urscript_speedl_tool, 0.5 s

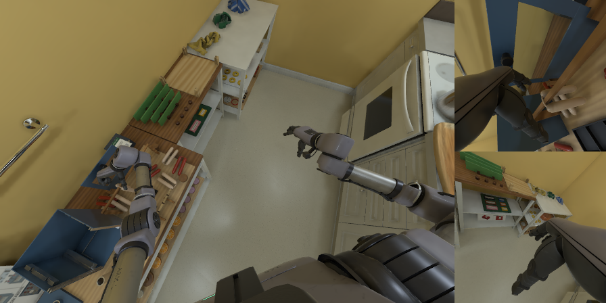R 306 645 289, 0 100 0, -33 0 94, 96, tips 15 -12 123, 26 105 124, 5 106 125, -16 106 122, -40 102 103. L -550 751 116, -14 71 -69, 97 -5 -24, 96, tips 15 12 123, 26 -105 125, 5 -99 125, -11 -40 66, -27 -37 59. Base. Camera 935, 0 93 36, 100 0 0

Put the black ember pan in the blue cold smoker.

speedl(in_tool([0.000, 0.000, 0.000, 0.00, 0.00, 0.00]), a=5) # right
rq_move(0) # right
set_thumb([0.000, 0.000, 0.000]) # right
set_index([0.000, 0.000, 0.000]) # right
set_middle([0.000, 0.000, 0.000]) # right
set_ring([0.000, 0.000, 0.000]) # right
set_little([0.000, 0.000, 0.000]) # right
speedl(in_tool([-0.013, 0.030, 0.004, 0.02, 0.11, 0.01]), a=5) # left
rq_move(35) # left
set_thumb([0.000, -0.024, 0.003]) # left
set_index([-0.003, 0.023, 0.003]) # left
set_middle([0.000, 0.014, 0.000]) # left
set_ring([0.000, 0.000, 0.000]) # left
set_little([0.000, 0.000, 0.000]) # left
set_base([0.000, 0.000, 0.000])
